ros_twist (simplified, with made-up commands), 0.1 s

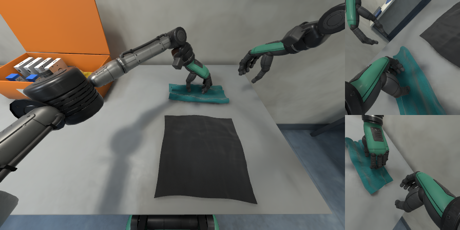R 584 -293 102, -2 -1 -100, 90 43 -2, 42, tips 15 18 124, 21 75 125, 4 75 125, -13 75 121, -28 78 109. L 594 -108 20, 1 1 -100, 9 100 1, 47, tips 14 -16 124, 21 -78 125, 4 -78 125, -13 -79 121, -27 -81 110. Base. Head 0 38. Camera 198 0 368, 60 0 -80, 0 -100 0

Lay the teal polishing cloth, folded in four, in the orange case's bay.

right_twist: {linear: {x: 0.000, y: 0.000, z: 0.000}, angular: {x: 0.00, y: 0.00, z: 0.00}}
right_gripper: {position: 0.042}
right_thumb: {thumb_x: 0.000, thumb_y: 0.000, thumb_z: 0.000}
right_index: {index_x: 0.000, index_y: 0.000, index_z: 0.000}
right_middle: {middle_x: 0.000, middle_y: 0.000, middle_z: 0.000}
right_ring: {ring_x: 0.000, ring_y: 0.000, ring_z: 0.000}
right_little: {little_x: 0.000, little_y: 0.000, little_z: 0.000}
left_twist: {linear: {x: 0.000, y: -0.001, z: -0.018}, angular: {x: 0.00, y: 0.00, z: 0.00}}
left_gripper: {position: 0.047}
left_thumb: {thumb_x: 0.000, thumb_y: 0.000, thumb_z: 0.000}
left_index: {index_x: 0.000, index_y: 0.000, index_z: 0.000}
left_middle: {middle_x: 0.000, middle_y: 0.000, middle_z: 0.000}
left_ring: {ring_x: 0.000, ring_y: 0.000, ring_z: 0.000}
left_little: {little_x: 0.000, little_y: 0.000, little_z: 0.000}
cmd_vel: {linear: {x: 0.000, y: 0.000}, angular: {z: 0.00}}
head: {pan: 0.00, tilt: 0.00}
